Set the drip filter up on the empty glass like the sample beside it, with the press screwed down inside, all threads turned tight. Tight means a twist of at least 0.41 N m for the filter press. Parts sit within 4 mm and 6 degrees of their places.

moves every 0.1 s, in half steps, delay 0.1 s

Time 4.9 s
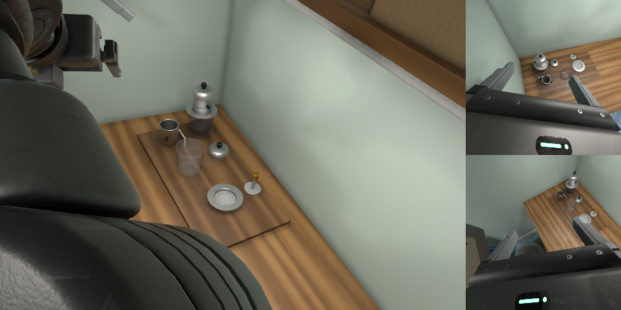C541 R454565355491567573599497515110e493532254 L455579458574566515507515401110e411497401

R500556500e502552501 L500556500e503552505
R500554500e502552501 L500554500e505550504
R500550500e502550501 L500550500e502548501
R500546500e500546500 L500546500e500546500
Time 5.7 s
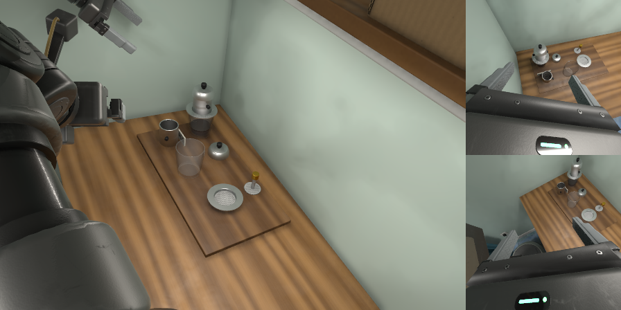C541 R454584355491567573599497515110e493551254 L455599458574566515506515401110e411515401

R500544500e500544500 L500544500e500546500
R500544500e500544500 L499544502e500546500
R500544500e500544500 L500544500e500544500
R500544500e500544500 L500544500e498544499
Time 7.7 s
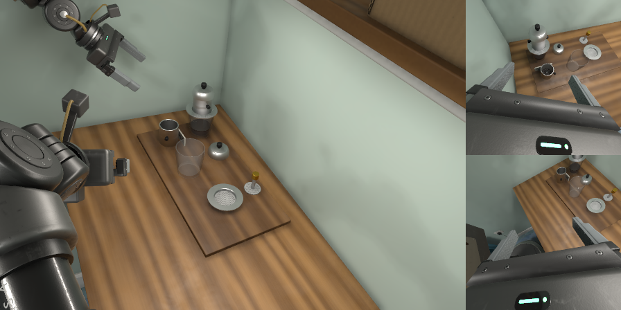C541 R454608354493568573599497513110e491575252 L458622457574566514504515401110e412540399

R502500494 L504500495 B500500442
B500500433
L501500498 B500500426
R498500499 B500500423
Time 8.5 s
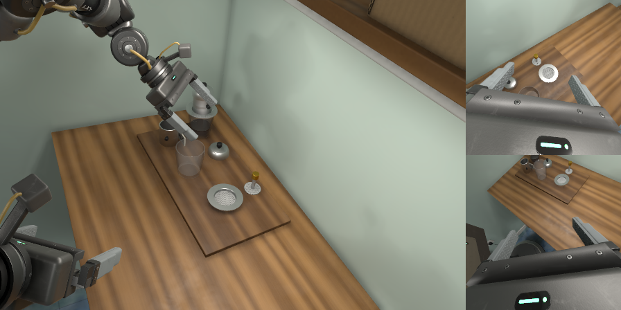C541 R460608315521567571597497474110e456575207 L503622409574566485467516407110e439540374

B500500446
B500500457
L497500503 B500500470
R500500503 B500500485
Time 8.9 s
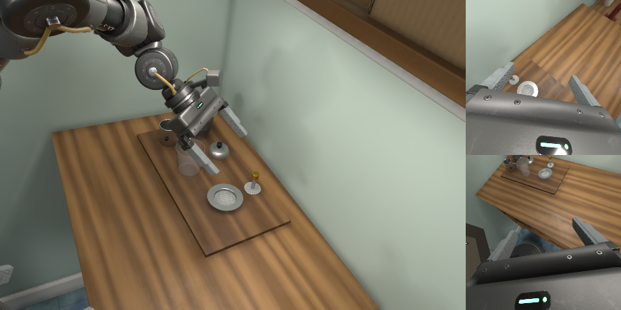C541 R458608299532567567591497459110e436575193 L515622385570566473452516414110e446540360

R501500506 L498500506
hold
hold
hold
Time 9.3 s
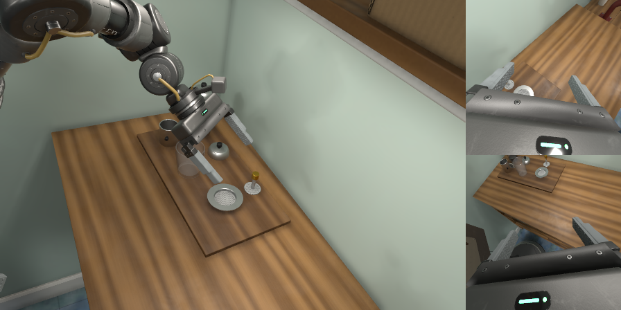C541 R458608297534567566590497456110e433575191 L517622381570566471450516415110e447540358

hold
R505506509503500500460 L499508504500496503500
R513516526504500498460 L499520514499492504500
R525532551508500496460 L500542528497484510500
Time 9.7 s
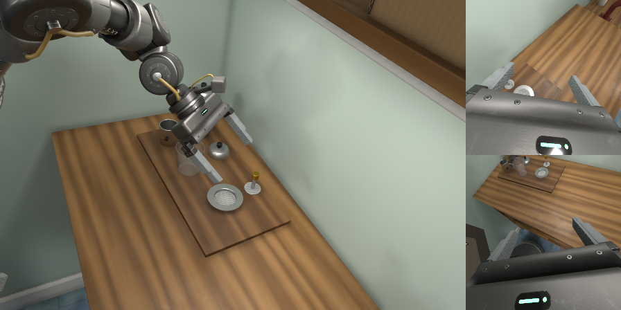C541 R458608297534567566590497456110e433575192 L517622382570566471450515415110e448540358

R536546573511500496460 L500560538496476515500
R545556588514500496460 L496572546498470519500
R546558592515498494460 L494576549498468519500
R546560592516498493464 L488578550498468522500
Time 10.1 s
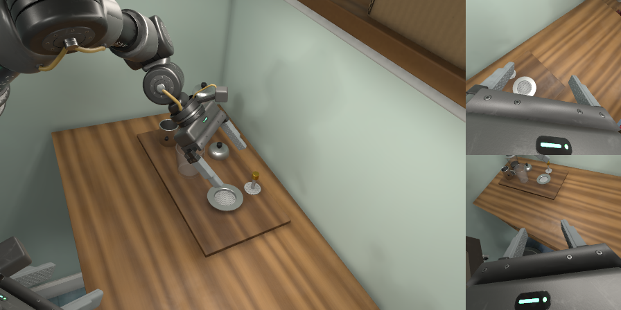C541 R464616310535562570590498456060e444583201 L516632388567571480462510408110e453545358

R547558595518500491500e557588567 L486580548495468522500e537540499
R548560596516500493500 L485580547498466522500e534544499
R548560596516500493500 L483580543496466520500
R548560596518500494500 L487576535496468520500
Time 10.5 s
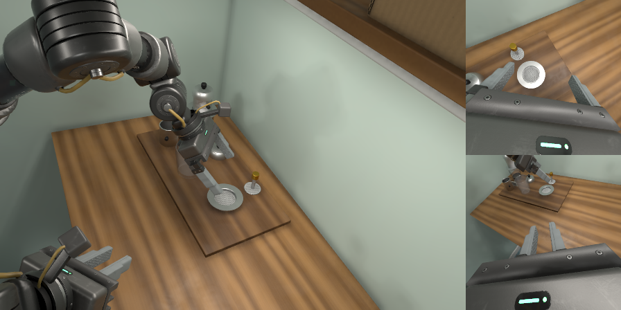C541 R473627328537553576590498457024e455599214 L514648397560580491482503402110e460554358

R546558592519500492500 L494568526498472519500
R545556588518500494500 L501552514499480514500
R542552581516500493500 L502534504501486508500
R533538561512500494500 L502516501
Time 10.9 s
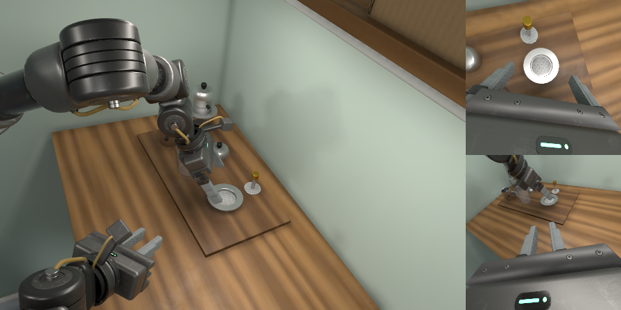C541 R481637344539544581590500457024e460620227 L512660403551586500499500400110e466563356

R521526540508500496500
R510510519 L500498500500500500500
R504504508
R502500501501500498500
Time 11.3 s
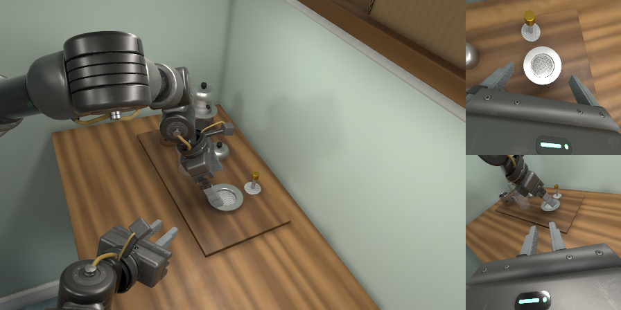C541 R487645355539537584591500458024e460631234 L513663403549587502503501400110e466565355

hold
hold
hold
L503510500
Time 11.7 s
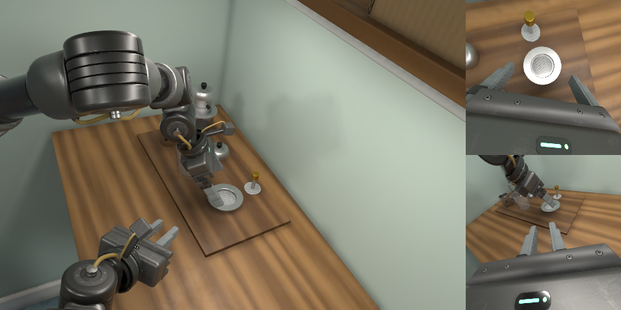C541 R487645355540536584591500458024e460632234 L513663403549587502503500400110e466565355

L509524502499500502500
L516540503
R500500500 L522546502
L522542502
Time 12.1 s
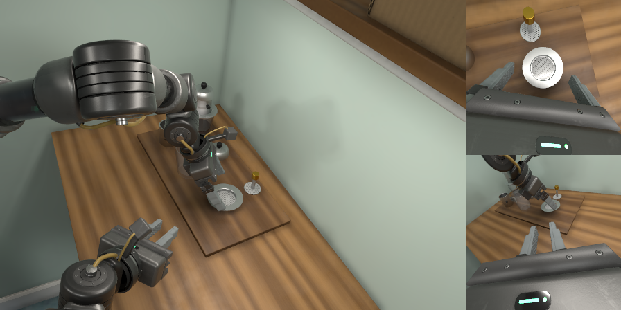C541 R487645355540536584591500458024e460632234 L515668404548588501503500400110e468568356

L518530500
L508516499
hold
hold
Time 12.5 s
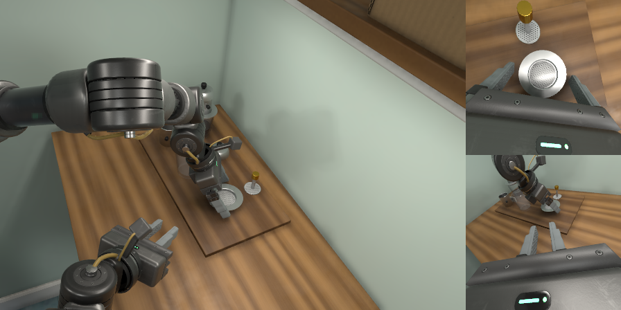C541 R487645355540536584591500458024e460632234 L518674403548588501503500400110e471574356

L500500500500500500471
hold
hold
hold
hold
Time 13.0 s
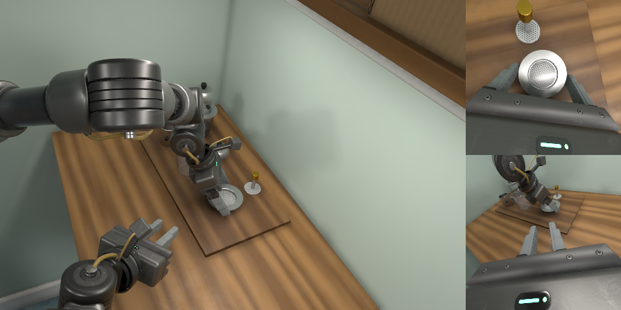C541 R487645355540536584591500458024e460632234 L518674403548588501503500400092e471574356

hold
L500498500
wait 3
L500484500500496500500
L499464502500492500500e484470492
L496430502500488500500e470448486
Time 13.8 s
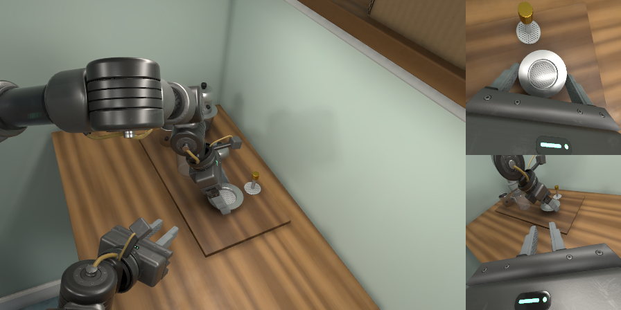C541 R487645355540536584591500458024e460632234 L518672404548588502505500400091e471574356

L491404505500484500500e458434479
L474388510500478500500e446426471
L456392516500476500500e440426472
L431408524500474500500e440428479
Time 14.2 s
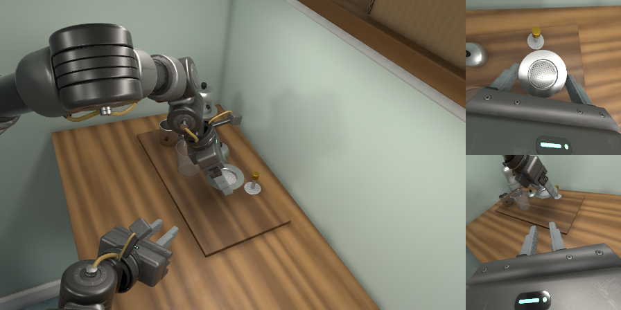C541 R487645355540536584591500458024e460632234 L515654405548588508516500401091e464562352

L411432530500474500500e438424496
L397470535500474500500e452440508
L397500535500476500500e470462514
L419518527500482503500
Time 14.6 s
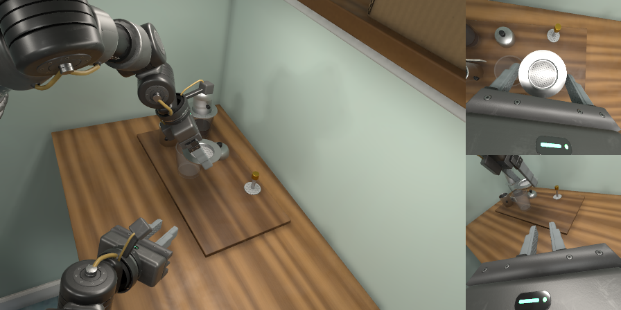C541 R487645355540536584591500458024e460632234 L498643411546587516533499406091e452548351

L448518517500490503500
L475512508
L490506502500498500500
hold
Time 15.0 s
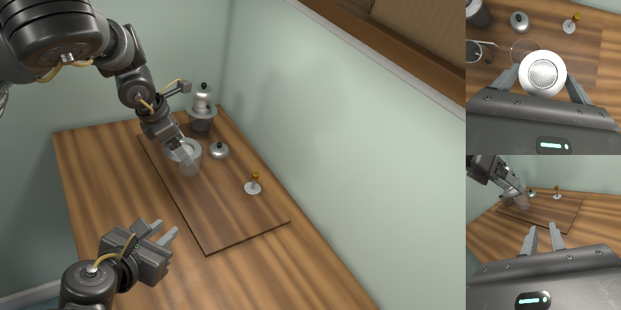C541 R487645355540536584591500458024e460632234 L488646414544588519539500408091e451546353

hold
L500500500
L502500504
L503502513
L508506528
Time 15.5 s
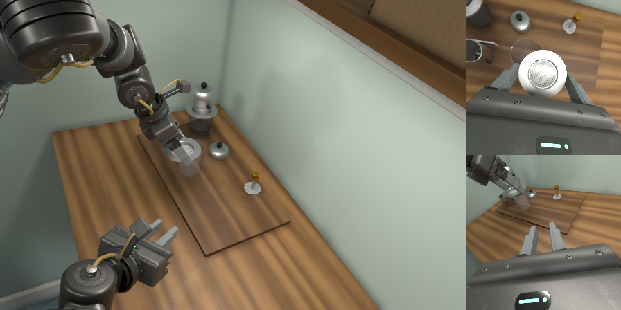C541 R487645355540536584591500458024e460632234 L488646414545588519540500408091e452546353

L515512545
L520516555
L520518555
L513522541
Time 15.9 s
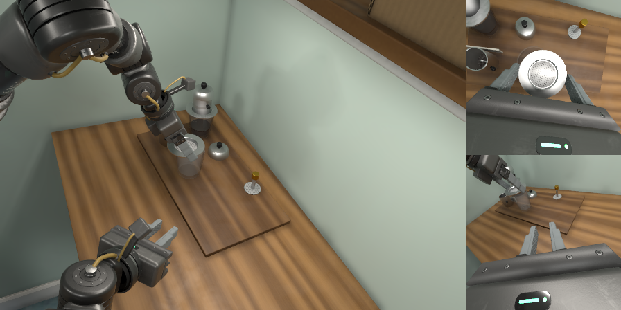C541 R487645355540536584591500458024e460632234 L491648421544588519539500408091e456548361

L507528523
L502528507
L500522500
L500512500
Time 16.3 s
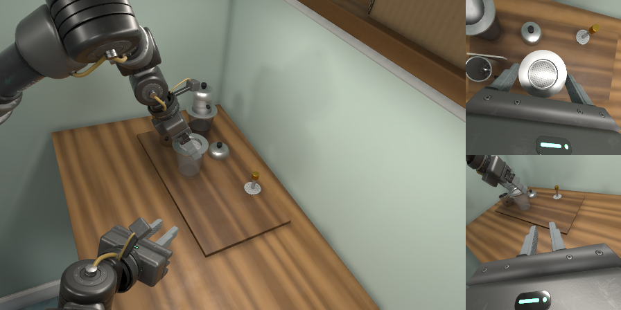C541 R487645355540536584591500458024e460632234 L493653427545588519539500408091e461551367

hold
hold
L500500500500500500519
hold
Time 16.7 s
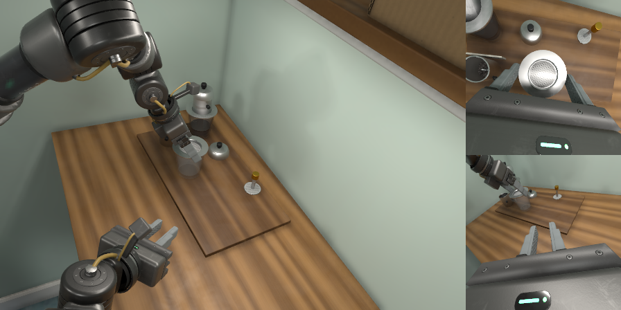C541 R487645355540536584591500458024e460632234 L493654427545588519539500408091e462553368

hold
hold
L498498499
L493486496e487484500
L487472497500498500470e478472495
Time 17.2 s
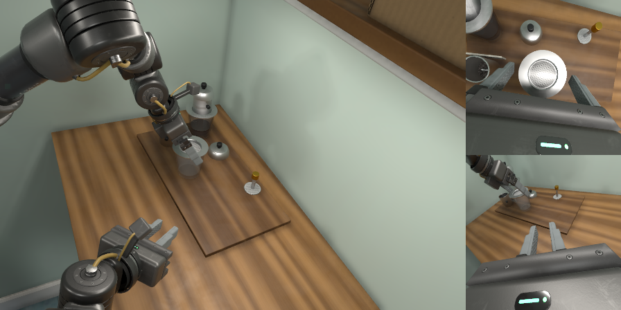C541 R487645355540536584591500458024e460632234 L493654427544588519539500408110e462553367

L472458508500490500500
L458454523499480502500
L453470542499468502500
L453492557499462502500
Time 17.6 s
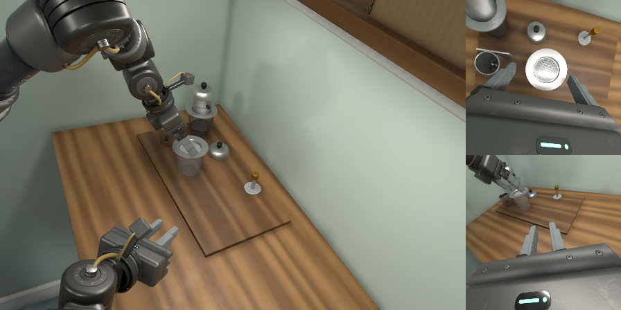C541 R487645355540536584591500458024e460632234 L488648428543588521545500411096e457547367

L458510567500458503500
L460514568500458503500
L458516567499456502500e518516528
L459516562499458502500
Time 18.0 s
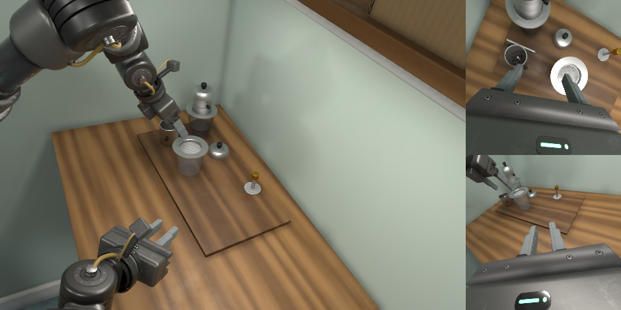C541 R487645355540536584591500458024e460632234 L480648440535588531567500426080e459548369

L467524556499458502500
L479532545500462503500
L491532526499470502500
L497526513500480500500
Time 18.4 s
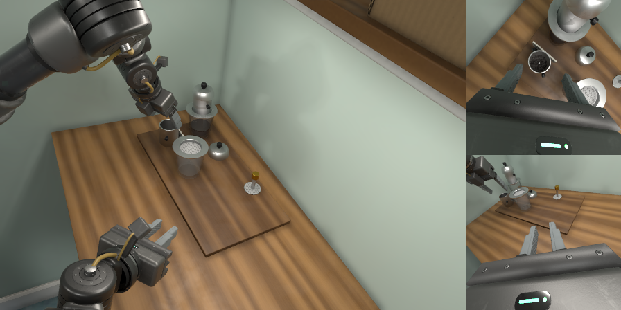C541 R487645355540536584591500458024e460632234 L473652451525589538585500447080e463553375

L499514504500490500500
hold
hold
hold
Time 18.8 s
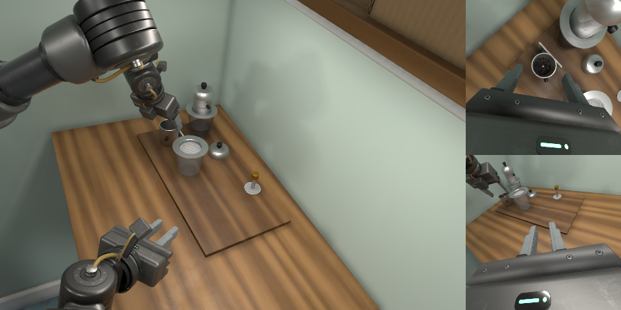C541 R487645355540536584591500458024e460632234 L473656453520589540589500455080e466557375

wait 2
L502508504
L504520511
L507536516
L509544520
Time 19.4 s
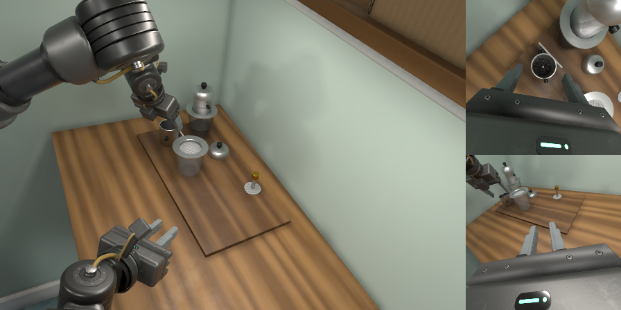C541 R487645355540536584591500458024e460632234 L473656453521589540589500455080e467559376

L508540519
L507530513e512522520
L502516507e506510512
Le502504504
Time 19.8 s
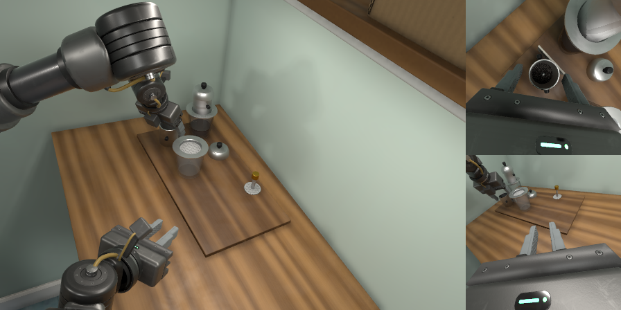C541 R487645355540536584591500458024e460632234 L475664457520589540589500455080e471565381

hold
L500500500503500500463
hold
L500500500500500500500
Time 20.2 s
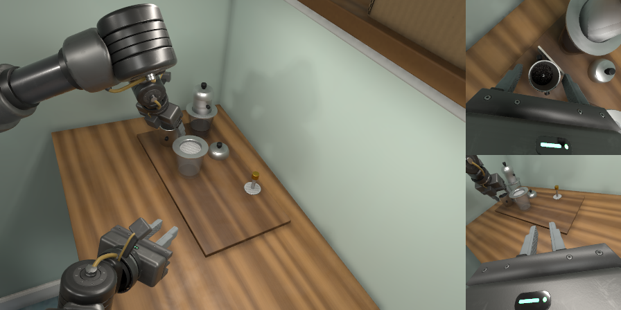C541 R487645355540536584591500458024e460632234 L475665458521589541589500455078e471566381

hold
hold
hold
hold
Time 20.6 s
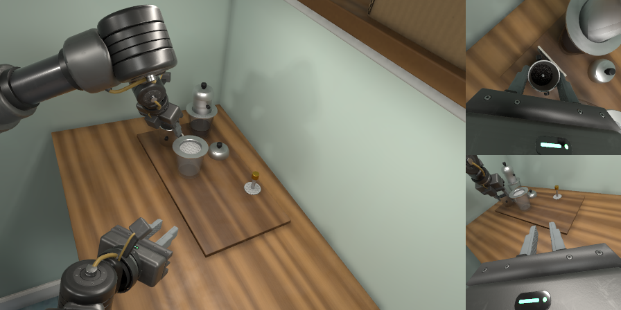C541 R487645355540536584591500458024e460632234 L475666458521589541589500455054e471566381

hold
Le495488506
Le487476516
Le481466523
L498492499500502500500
